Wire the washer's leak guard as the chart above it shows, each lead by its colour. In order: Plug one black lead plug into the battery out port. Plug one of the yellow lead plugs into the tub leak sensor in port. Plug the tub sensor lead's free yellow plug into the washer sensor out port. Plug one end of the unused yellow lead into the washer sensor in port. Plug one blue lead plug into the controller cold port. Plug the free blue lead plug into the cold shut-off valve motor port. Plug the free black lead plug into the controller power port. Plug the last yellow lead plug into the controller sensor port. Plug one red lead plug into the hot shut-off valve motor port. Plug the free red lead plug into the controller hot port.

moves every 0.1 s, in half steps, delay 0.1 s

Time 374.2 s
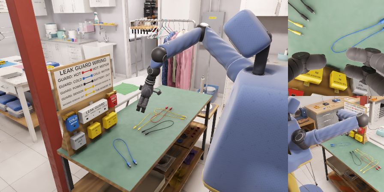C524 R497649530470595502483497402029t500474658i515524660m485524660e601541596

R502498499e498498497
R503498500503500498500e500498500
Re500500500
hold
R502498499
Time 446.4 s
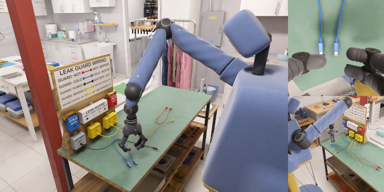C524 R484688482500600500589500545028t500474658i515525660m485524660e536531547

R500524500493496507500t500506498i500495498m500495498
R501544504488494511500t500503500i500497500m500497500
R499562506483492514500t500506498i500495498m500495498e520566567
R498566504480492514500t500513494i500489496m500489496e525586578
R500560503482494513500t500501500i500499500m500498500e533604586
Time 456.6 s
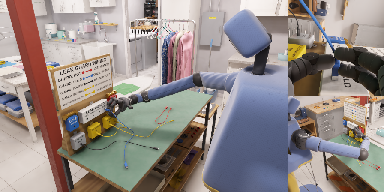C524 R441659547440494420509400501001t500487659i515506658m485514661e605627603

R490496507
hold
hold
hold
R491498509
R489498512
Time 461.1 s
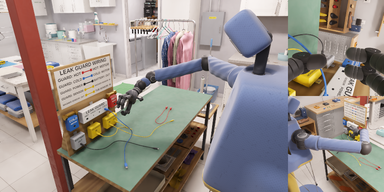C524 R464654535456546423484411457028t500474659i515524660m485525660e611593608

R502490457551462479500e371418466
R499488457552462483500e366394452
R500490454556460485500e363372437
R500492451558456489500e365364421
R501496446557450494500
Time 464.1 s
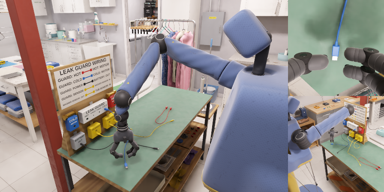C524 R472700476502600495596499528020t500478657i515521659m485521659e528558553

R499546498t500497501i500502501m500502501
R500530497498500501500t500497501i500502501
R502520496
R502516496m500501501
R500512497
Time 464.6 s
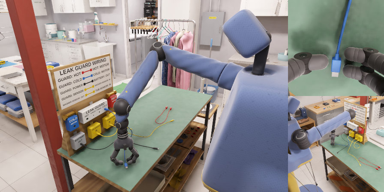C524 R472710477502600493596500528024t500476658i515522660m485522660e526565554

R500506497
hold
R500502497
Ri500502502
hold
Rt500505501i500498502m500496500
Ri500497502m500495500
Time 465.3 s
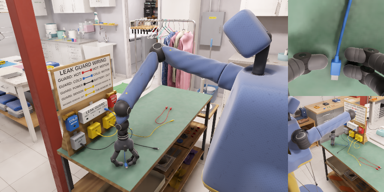C524 R472712477502600493596500528024t500476658i515522659m485523660e526566554

Rm500495500
Rt500503500i500496501m500495500
Rt500503500i500496501m500495500
Ri500496501m500495500
Rt500498500i500496501m500500499
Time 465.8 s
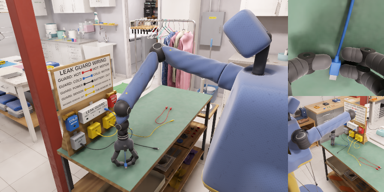C524 R472712477502600493596500528012t500482659i515516659m485516661e526566554

Ri500496501m500501499
Ri500496501
hold
Ri500497501
Ri500496501
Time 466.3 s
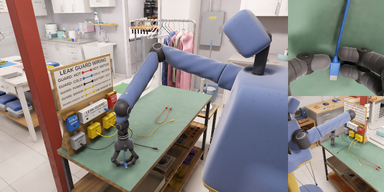C524 R472712477502600493596500528012t500480658i515512659m485517660e526566554

hold
Ri500496501
Ri500496501
hold
Ri500496501
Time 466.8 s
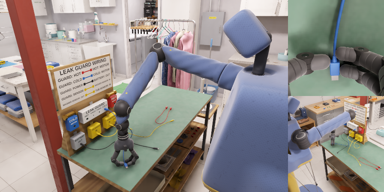C524 R472711477502600493596500528011t500479658i515507659m485517660e526566554

Ri500496501
Ri500496501
Rt500506498i500498499m500496499
Rt500516492i500491494m500488494
Rt500525485i500483489m500480489
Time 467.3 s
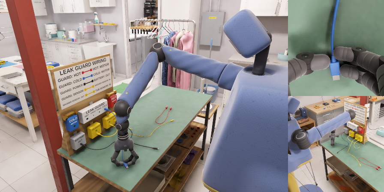C524 R472712477502600493596500528007t500481658i515505659m485517660e526566554

Rt500526482i500481487m500478487
R500498497
R500494497t500525483i500481488m500479488
R500490497
R500482497t500525483m500478488e503488500
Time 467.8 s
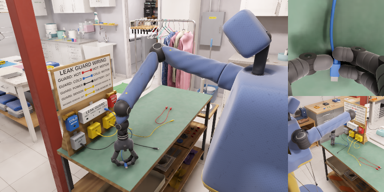C524 R472711477502600493596500528003t500484658i515504658m485515659e526565554

R500466500e507474500
R498452501t500526482i500480487m500477487
R498450501
R500458500
R500476500
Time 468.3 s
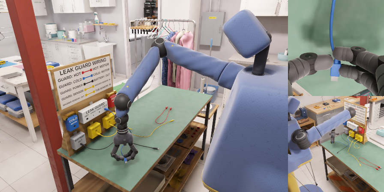C524 R472700477502600493596501527003t500484658i515504659m485515660e529557555

hold
hold
hold
R496492498500506500500
R489484498500516500500
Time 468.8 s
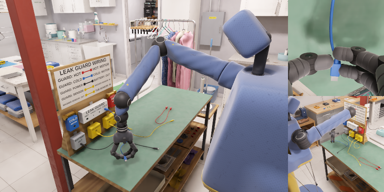C524 R471699478502600492597500525003t500485658i515504659m485515660e530557555

R477474502502530499500
R467466501500544497500
R458458503500556497500e501498502
R452452504500566497500e500496500
R451450503502568499500e499500498
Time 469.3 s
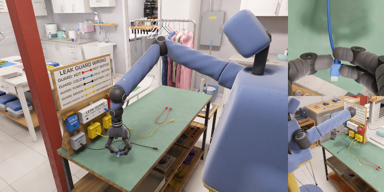C524 R461689479500600492598498479003t500485658i515504659m485516660e530556555

R449454504500568500500e499502498
R452456504499568498500
R450454506499570498500
R452458504499570498500
R451458503499568498500
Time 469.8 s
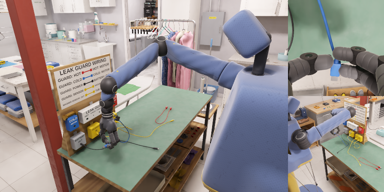C524 R447677481496600492563496422003t500485658i515504659m485515660e529557554

R451458503500568500500e486502483
R452458504500568500500e483500480
R451456503500568500500e484496477
R452456504500568500500e484474467
R451454503498568501500e485470464
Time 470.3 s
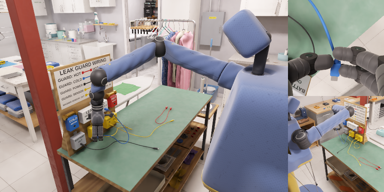C524 R434666483493600495501495400003t500485658i515504659m485515660e525554548

R451456503498566501500e484474463
R452464509500560500500e484474460
R450472513500548500500e482486464
R451484517500532503500e482504474
R453498523501518502500
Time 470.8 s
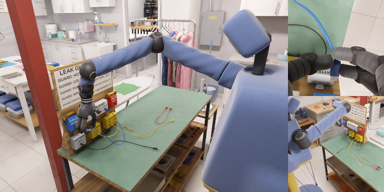C524 R420657486491600498452494413003t500485659i515504659m485515660e521549539

R458506524
R465508520501500502500
R476506512
R487502506
R495498503
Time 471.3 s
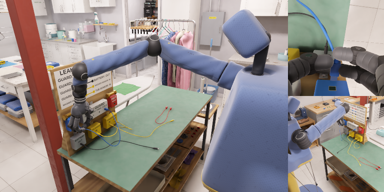C524 R411660491491600499448494415003t500485659i515504659m485515660e518552535

hold
hold
hold
R496500501
R491500501
R490498502
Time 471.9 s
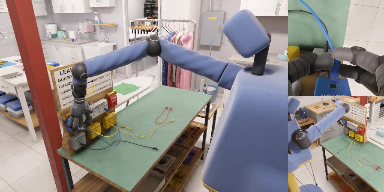C524 R410660492490600499448494415003t500485659i515504659m485515660e517553534

R489496505
R489498505
R491498504
R491498504
R494498502
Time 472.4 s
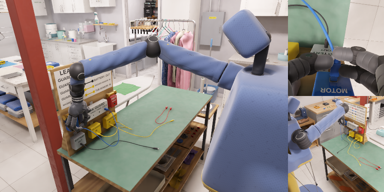C524 R407660494490600499448494415003t500485659i515504659m485515660e516553533

R496498501t500526481i500479486m500476486
hold
hold
hold
R495498503
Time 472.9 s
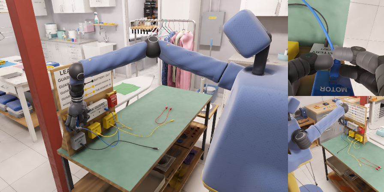C524 R407660494490600499448494415003t500484659i515504660m485515660e516554532

R493496505
R492496506
R489498505
hold
R493498505
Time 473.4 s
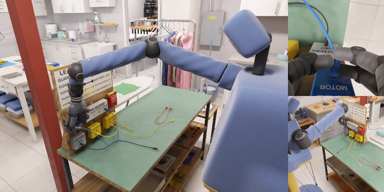C524 R406659495490600499448494415003t500484659i515504660m485515660e515554531

R493498505
hold
R493496505
R490494507
R487492509
R484492511
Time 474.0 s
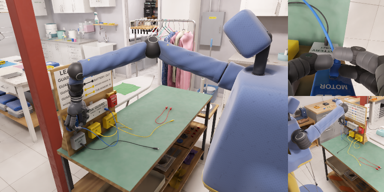C524 R405659495490600499449494414003t500484659i515504660m485515660e515554531

R482494513
hold
R486494508
hold
hold
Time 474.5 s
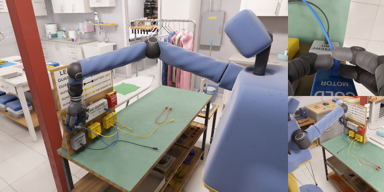C524 R405659496490600499449494414003t500484659i515504659m485515661e515554530

R489496505
R494496502
R499498498
R502498496
hold
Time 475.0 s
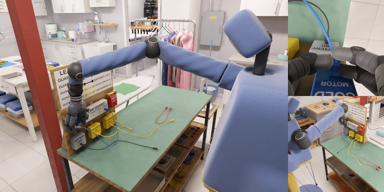C524 R405659496490599499449494414003t500484659i515503659m485515661e515554531

hold
hold
R500498497499502498500t500526481i500480486m500477486
Rt500516489i500492492m500486491
Rt500500498i500510499m500501497
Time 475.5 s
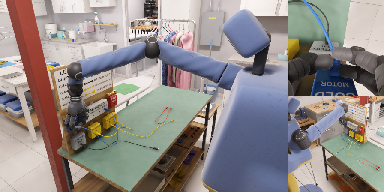C524 R405659496491600499448494415003t500484659i515504659m485515661e515554531

Rt500491500i500519501m500509500
Rt500489500i500520501m500510500
Rt500489500i500518501m500510500
Rt500495500i500508500m500504500
Rt500499500i500501500
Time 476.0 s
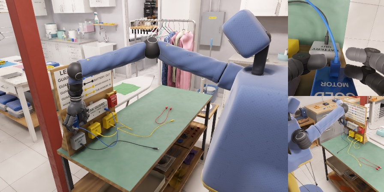C524 R405659496491600499448494415031t500472658i515527660m485526660e515554531

Rt500501500m500499500
hold
Rt500501500
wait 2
R502494496e501494494
R507486495e502490496
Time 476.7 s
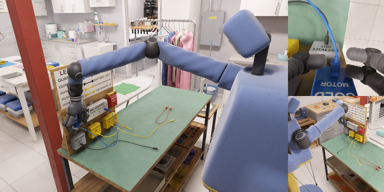C524 R405659496491600499448494415029t500474658i515525660m485525660e515553531

R511476492
R518472487
R533468477e514476510
R550466467500498500500e523452508
R566472459502496499500e526454513
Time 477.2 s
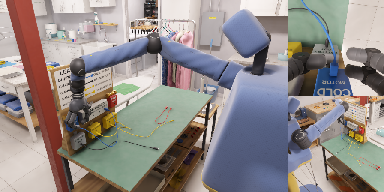C524 R410653492490600499448494415029t500474658i515525660m485525660e518548533

R574480456502490499500e525472522
R576492466500474497500e529480531
R573504483500456497500e530486535
R570514500500436497500e532486539
R570522512499420496500e533496543
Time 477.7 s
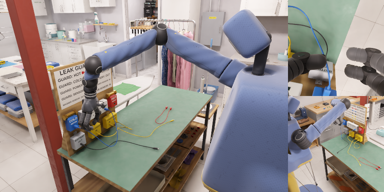C524 R432651485491600498480496402029t500474658i515525660m485525660e529536543

R567524516499414496500e530502543
R566526517500412497500e528494534
R569528518502410499500e529484524
R569528518503410498500e527482518
R567526519503412498500e525480514
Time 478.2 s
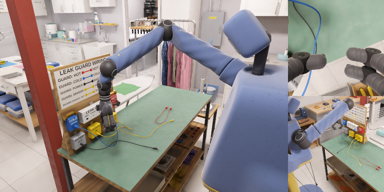C524 R451659490497600495560497420029t500474658i515525660m485525660e539532552

R569526518502410499500e524478513
R569526518502410499500e524478510
R569526518502412499500e522478507
R567526516503412500500e521478505
R566526517503412500500e521478505
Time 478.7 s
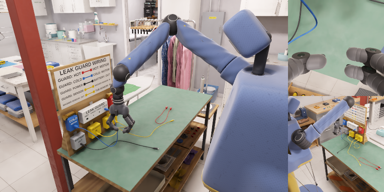C524 R470667496501600496600498493029t500474658i515525660m485525660e546525554

R569528518503410500500e521480505
R569526518501412502500e525482507
R570526520501418502500e527500525
R571528518501424502500e529526548
R575532521501434502500e532540560
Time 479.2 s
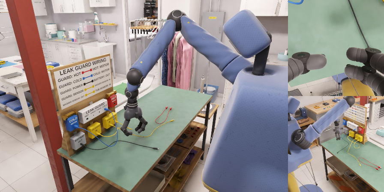C524 R489675502501600499574500567029t500474658i515525660m485525660e554523560

R576532522500444500500e537550567
R580532520500450500500e541552566
R577532519501456502500e538538551
R570530517500462500500e536534545
R562524515502468499500e538552554
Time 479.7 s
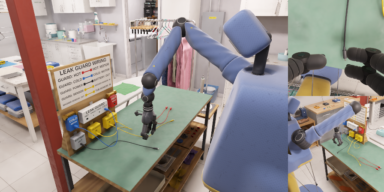C524 R509684508500600500539500592029t500474658i515525660m485525660e563532573

R544518511502478499500e530546543
R526510506500486500500
R513504501
hold
hold
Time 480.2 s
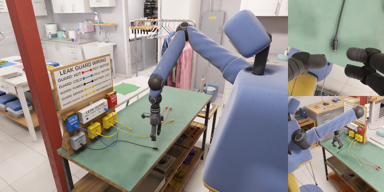C524 R517688511500600500524500597029t500474658i515525660m485525660e569539581

hold
R498508497t500503500i500496500m500496500
R496524498500498500500t500502499i500498499m500498499
R492544499t500511495i500491496m500491496
R489562498t500501500i500499500m500499500e476570514
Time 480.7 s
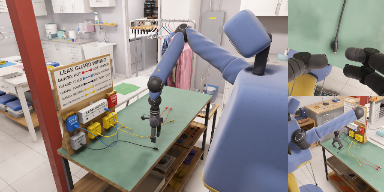C524 R516694511500600500523500597022t500477657i515522659m485522659e566544582

R491566497t500508497i500493498m500493498e482590523
R491562497t500497503i500502503m500502503e481580515
R496546498501500502500t500503499i500496499m500497499
R499532498t500496503i500503502m500503502
R502522496e501534509
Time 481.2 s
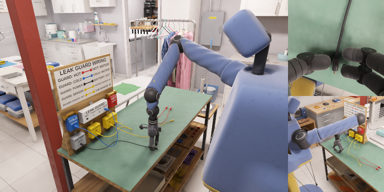C524 R514709511501600500523500597015t500481657i515518659m485518658e561560584

R502516496t500497502e508538514
R500510497e506538513
R500506497e509532513
Re506522508
hold
